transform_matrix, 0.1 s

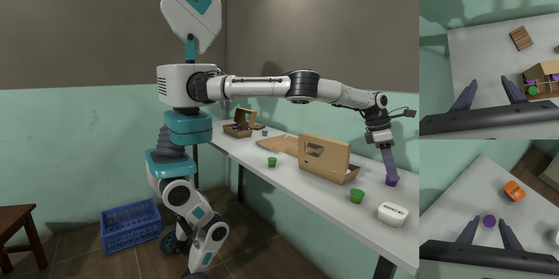R 581 -608 43, 21 -32 -92, -84 -54 0, 56. L 455 378 139, 25 1 -97, 5 -100 0, 70. Base. Camera -257 -946 390, 38 87 -31, 91 -41 -1
right matrix: 0.498 -0.843 0.205 0.581 -0.779 -0.539 -0.321 -0.608 0.381 0.000 -0.924 0.043; gripper: 0.056
left matrix: 0.967 0.054 0.250 0.455 0.052 -0.999 0.014 0.378 0.250 -0.001 -0.968 0.139; gripper: 0.070
base: 0.000 0.000 0.000

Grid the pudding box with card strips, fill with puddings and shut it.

right matrix: 0.498 -0.842 0.205 0.582 -0.779 -0.539 -0.321 -0.608 0.381 0.000 -0.925 0.043; gripper: 0.034
left matrix: 0.967 0.054 0.250 0.455 0.052 -0.999 0.014 0.377 0.250 -0.001 -0.968 0.139
